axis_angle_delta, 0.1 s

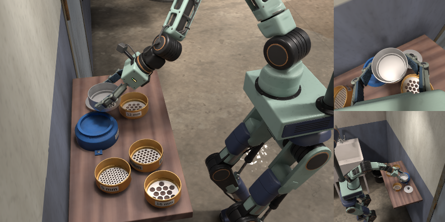R 594 -111 970, 70 -23 -67, -31 -95 0, 102. Camera 628 863 1748, -18 -72 -67, -97 25 0

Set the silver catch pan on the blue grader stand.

position: 2.8 3.8 -0.1; rotation: 0.07 0.00 1.00 1.6; gripper: 9.3
